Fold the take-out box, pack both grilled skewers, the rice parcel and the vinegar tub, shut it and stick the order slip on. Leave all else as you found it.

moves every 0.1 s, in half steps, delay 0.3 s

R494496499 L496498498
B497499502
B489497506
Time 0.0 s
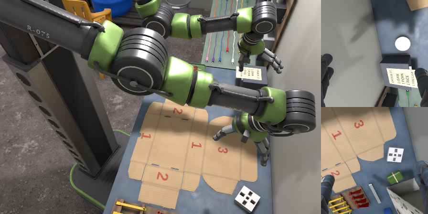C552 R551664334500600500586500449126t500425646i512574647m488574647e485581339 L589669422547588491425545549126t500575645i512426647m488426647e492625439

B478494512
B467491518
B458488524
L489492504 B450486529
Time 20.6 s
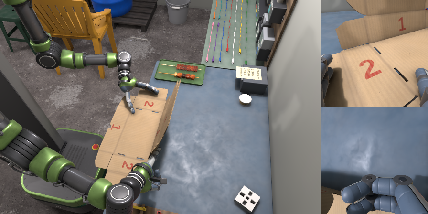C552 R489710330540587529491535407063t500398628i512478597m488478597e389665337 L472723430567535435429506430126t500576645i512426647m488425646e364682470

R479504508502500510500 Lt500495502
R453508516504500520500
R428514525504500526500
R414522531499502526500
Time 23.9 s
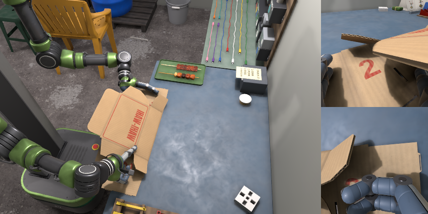C552 R460724339532594511475520405068t500393623i512478597m488478597e361679353 L472723430567535434428506430126t500576645i512426647m488425646e365682470

hold
Lm500514504
Lt500490504
hold
Lm500515505
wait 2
Lt500489504
hold
R505526504480484506500 Lt500489505m500516506
R526514501479472508500
R550504496478460510500
R571494492478452510500
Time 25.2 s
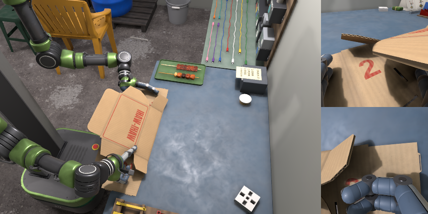C552 R460724339532594511475520405068t500393623i512478597m488478597e361679353 L472723430567535434428506430126t500576645i512426647m488425646e365682470

R586488490481450509500 Lt500489504m500517505
R593484489486450507500 L501530498
R597488493490450507500i500501506
R599496494495452506500i500501510
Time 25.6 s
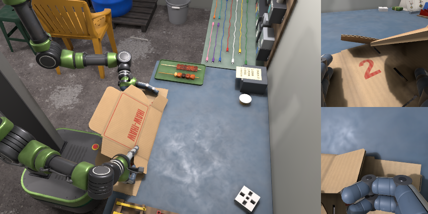C552 R467722338526596513494515401066t500395625i512478594m488478597e371676349 L472723430567535434429506430126t500575646i512426647m488425647e365682470

R594502496498460505500i500503511 Lm500517505
R584512494498472504500i500503511
R562512493 Lt500488504m500517505
Ri500500499
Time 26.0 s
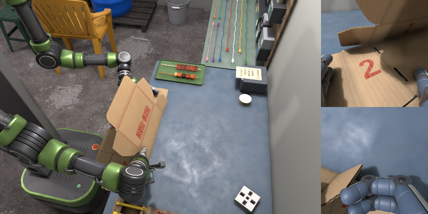C552 R482720337519597516521512403064t500397627i512478598m488478597e393664342 L472723430567535435429506430126t500576646i512426647m488425647e364682470

R517504497498498499500i500498494 Lm500517505
Ri500498492
R504500500 Lt500487504
Lm500518505
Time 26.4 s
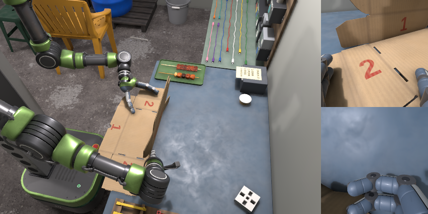C552 R492721336516597518529512405065t500398627i512480605m488478597e410647337 L472723430567535435429506430126t500576645i512426647m488426647e364682470

hold
R501502498498502499500 L501526498t500488502i500504500m500514502
R495498487494510499500 L501506498t500485501i500512500m500515501
R489492475487518499500 L499484493506498507500i500512500m500514501
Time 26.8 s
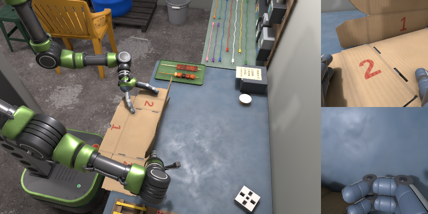C552 R492721335516597517529512405064t500398627i512479598m488478597e411646337 L472723430567535435429506430126t500576645i512426647m488425646e364682470

R482486466483526499500 L493468466515488524500t500486501i500511499m500516501
R475482463481528498500 L487454435527474543500t500493502i500504501m500509503
R471480461481530498500 L484456408537460558500t500478501i500516501m500518502
R473482462481530498500 L487468391542452567500t500499500i500501500m500502500
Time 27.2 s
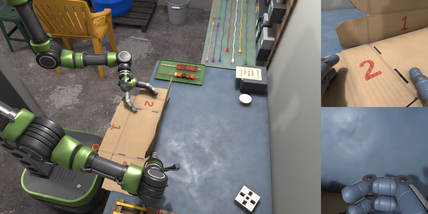C552 R492721333517598512523508403064t500398627i512479598m488478597e407650338 L472722429567539436429506430111t500564646i512438647m488434646e364682470

R471488461486536496500 L503488381544448572500t500496500i500505500m500505500
R468494459492544494500 L520504377542448573500t500510499i500494499m500495499
R463500460497546492500 L524520397535458559500t500506499
R461500465501544492500 L517532429525470542500m500497499
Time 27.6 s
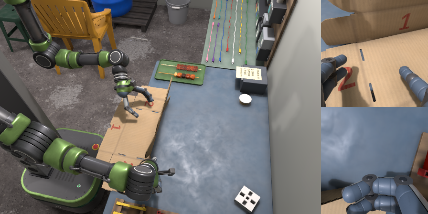C552 R487718326519598498506497400064t500398627i512479598m488478597e398659340 L470717414559572463445501416088t500552647i512447648m488446648e362682470

R449496471503532493500 L506540463516484523500t500502499
R433492479 L498542484511492509500
R416492497500506496500 L496534498
R409498518499502493500 L497534503
